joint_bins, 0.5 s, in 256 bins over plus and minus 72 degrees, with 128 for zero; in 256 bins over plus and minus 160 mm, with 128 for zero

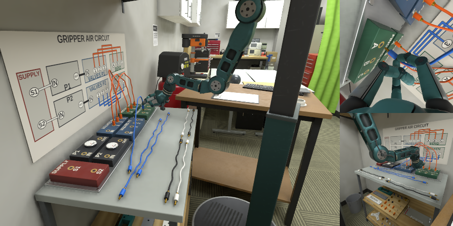R joints -2 12 85 7 -73 -25, 615 83 957, 83 37 -43, 36 23 90, 15, tips 0 29 104, 9 5 150, -7 4 149. Torso joints 814. Base. Camera -162 966 1350, 52 -78 -36, -83 -56 0

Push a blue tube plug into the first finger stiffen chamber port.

128 127 124 129 134 129 25 128 128 128 128 128 128 128 128 128 128 128 128 128
